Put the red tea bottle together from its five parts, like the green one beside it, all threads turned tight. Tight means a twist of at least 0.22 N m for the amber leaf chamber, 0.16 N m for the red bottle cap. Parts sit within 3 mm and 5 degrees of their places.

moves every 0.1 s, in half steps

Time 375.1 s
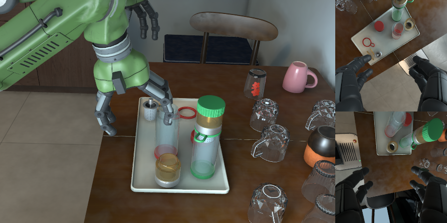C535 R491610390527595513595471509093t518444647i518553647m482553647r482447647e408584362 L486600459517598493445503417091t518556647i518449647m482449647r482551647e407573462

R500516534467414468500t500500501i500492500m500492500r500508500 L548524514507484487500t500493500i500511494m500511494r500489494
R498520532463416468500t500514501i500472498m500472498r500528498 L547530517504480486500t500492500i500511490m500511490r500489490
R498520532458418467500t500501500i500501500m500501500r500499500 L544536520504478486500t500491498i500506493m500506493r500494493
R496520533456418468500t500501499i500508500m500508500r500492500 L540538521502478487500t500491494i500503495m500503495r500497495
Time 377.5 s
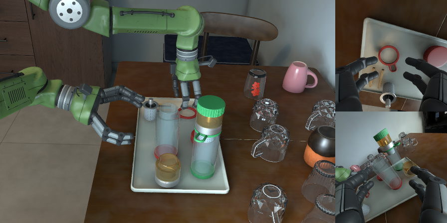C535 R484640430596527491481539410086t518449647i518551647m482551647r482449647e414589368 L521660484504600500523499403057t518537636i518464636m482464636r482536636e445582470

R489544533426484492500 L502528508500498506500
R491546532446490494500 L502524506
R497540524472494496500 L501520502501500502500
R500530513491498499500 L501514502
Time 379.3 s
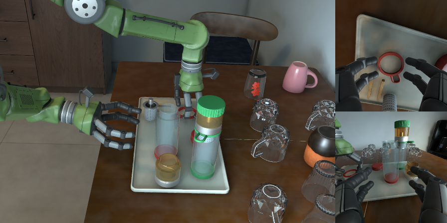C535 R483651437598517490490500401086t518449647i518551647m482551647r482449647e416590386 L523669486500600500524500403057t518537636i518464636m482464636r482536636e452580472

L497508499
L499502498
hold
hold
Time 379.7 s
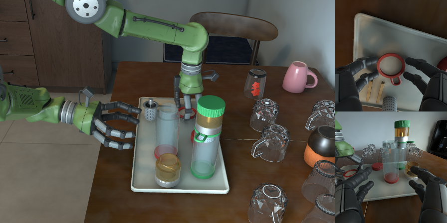C535 R483651437598517490490500401086t518449647i518551647m482551647r482449647e416590386 L523671486500600500524500403057t518537636i518464636m482464636r482536636e453580472

L497502499
Lt500498498i500503496m500503496r500498496
L497504499t500494494i500505494m500505494r500495494
L497506499t500494495i500505495
Li500500499m500503498r500496498
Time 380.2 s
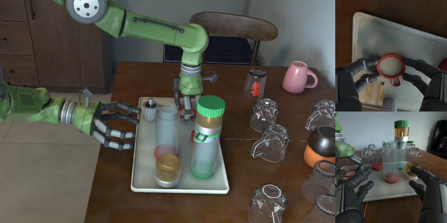C535 R484651437598517490490500401086t518449647i518551647m482551647r482449647e416590386 L523672486500600500524500403050t518532632i518467631m482468631r482533631e453580472

L499502498t500501504i500503501m500502501r500498501
Lt500499503i500507500m500505500r500495500
hold
L497504499i500506499
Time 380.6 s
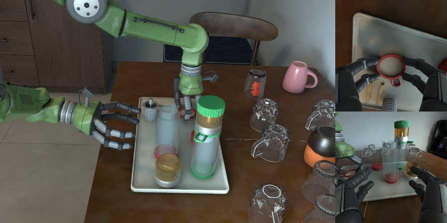C535 R483651437598517490490500401086t518449647i518551647m482551647r482449647e416590386 L523672486500600500524500403049t518533634i518468632m482468632r482532632e453579472

hold
hold
L497494499
L497480499
L497464497t500498500i500505499
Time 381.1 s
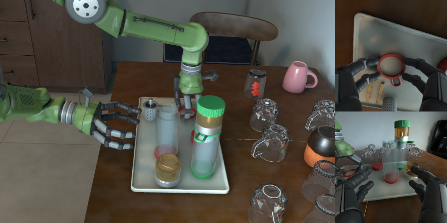C535 R484651437598517490490500401086t518449647i518551647m482551647r482449647e416590386 L523670486500600500524500403049t518533635i518468632m482469632r482532632e452580472

L496452495
L494440487
L491432480500504500500
L488424468500508500500r500495499
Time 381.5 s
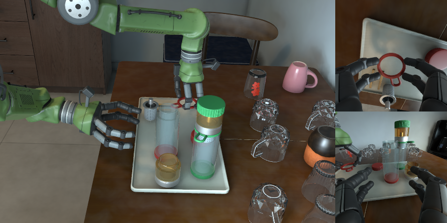C535 R483651437598517490490500401086t518449647i518551647m482551647r482449647e416590386 L522659484500600500523500403049t518533635i518468633m482469632r482532632e448580470

L484420457500512500500t500497499
L482416443501516502500
L477416434499518503500
L475418426499520503500e478490476
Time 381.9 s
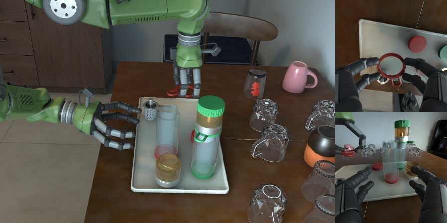C535 R483651437598517490490500401086t518449647i518551647m482551647r482449647e416590386 L519642473501600500513500401049t518533635i518468633m482469632r482532632e441578466

L471422421499520503500
L471430415501520502500
L470438411501520502500
L470452411499520503500
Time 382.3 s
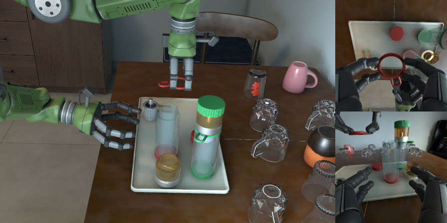C535 R483651437598517490490500401086t518449647i518551647m482551647r482449647e416590386 L513627456501600501498501400049t518533635i518468633m482469632r482532632e436576460

L470466413499520503500
L473488420499518503500
L475508433498514501500
L482524451
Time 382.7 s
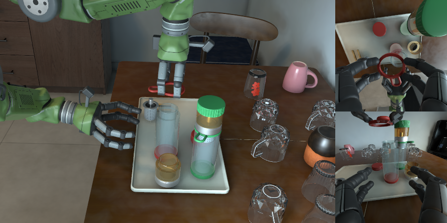C535 R483651437598517490490500401086t518449647i518551647m482551647r482449647e416590386 L507623440500600500486501401049t518533635i518468633m482469632r482532632e433574456

L488536470
L493534485
L496528493500502500500e497516499
L497516499e500512500
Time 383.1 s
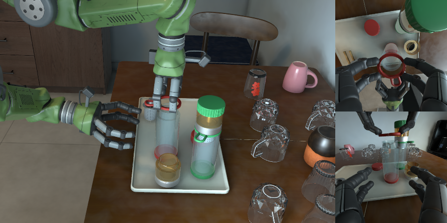C535 R483651437598517490490500401086t518449647i518551647m482551647r482449647e416590386 L506630435500600500485500401049t518533635i518468633m482469632r482532632e432577455

Le500506500
Re500494506
L497498499
hold
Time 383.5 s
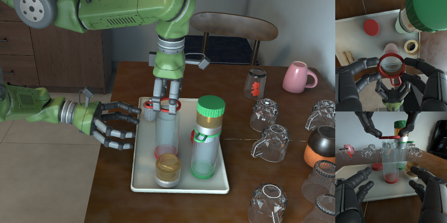C535 R483651437598517490490500401086t518449647i518551647m482551647r482449647e416590386 L506631435500600500484500401049t518533635i518468633m482469632r482532632e432577455

hold
L499504498
L499510498
L498514501
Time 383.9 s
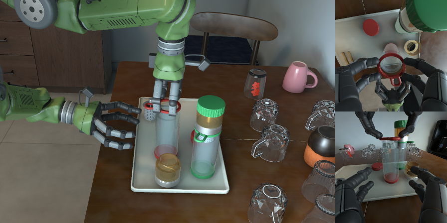C535 R483651437598517490490500401086t518449647i518551647m482551647r482449647e416590386 L506632435500600500484500401049t518533635i518468633m482469632r482532632e432578455

L498516501
L498518501
L497516499
L497512499
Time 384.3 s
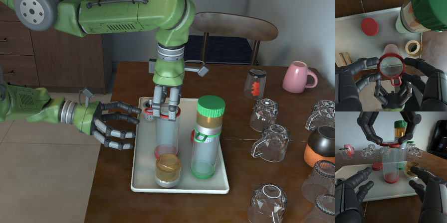C535 R483651437598517490490500401086t518449647i518551647m482551647r482449647e416590386 L506636435500600500484500401049t518533635i518468633m482469632r482532632e432579455

L497510499
hold
hold
hold
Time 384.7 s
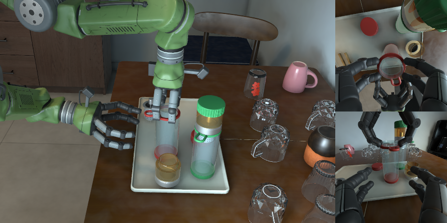C535 R483651437598517490490500401086t518449647i518551647m482551647r482449647e416590386 L506637435500600500484500401049t518533635i518468632m482469632r482532632e431579455

Lt500498500i500502500m500502500r500498500
Lt500501500i500501500m500501500r500499500
Lt500501501i500499501m500499501r500501501
Lt500502502i500498503m500498503r500502503
Lt500503504i500497504m500497504r500503504
Lt500503504i500497505m500497505r500503505
Lt500503504i500497505m500498504r500502504
Li500498502m500498502
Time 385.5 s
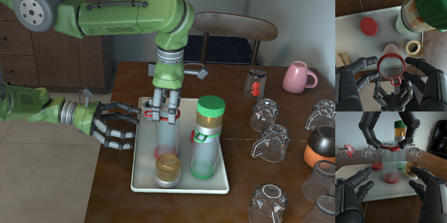C535 R483651437598517490490500401086t518449647i518551647m482551647r482449647e416590386 L506638435500600500484500401059t519538640i518463639m482465638r482536638e431579455

Lt500501500m500498501r500501501
Lr500501500
Li500499500
Lt500500499m500498500r500501500
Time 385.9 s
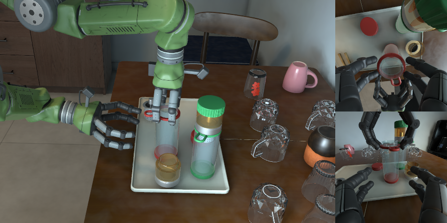C535 R483651437598517490490500401086t518449647i518551647m482551647r482449647e416590386 L506637435500600500484500401060t519538640i518463639m482463639r482537639e431579455

L499490498
L499476498m500499500
L497460505
L497448516500498500500e499488504
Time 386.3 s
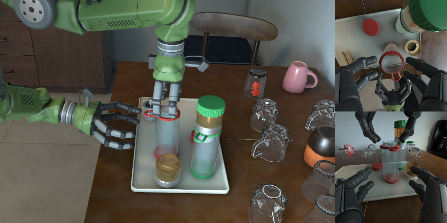C535 R484651437598517490490500401086t518449647i518551647m482551647r482449647e416590386 L506632436500600500484500401060t519538639i518462639m482462638r482537639e431578455

L493456538501494496500t500496495i500505493m500505493r500495493e487498512
L486480567501488489500t500489492i500511492m500511492r500489492e465510522
L482506590502482485500t500489492i500511493m500511493r500489493e446524528
L480524596502478480500i500509497m500509497r500491497
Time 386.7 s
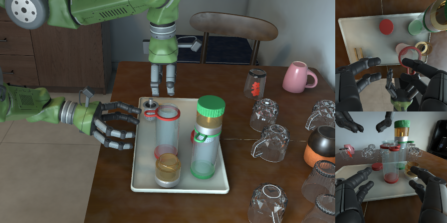C535 R483651437598517490490500401086t518449647i518551647m482551647r482449647e416590385 L504629451509600501494501400039t518528631i518473631m482473631r482527631e424580459

L482538596503478476500t500497499
L483546591503478476500t500498500
L483552585501478477500t500497500
L484556576500480479500t500504502i500503499m500503499r500497499
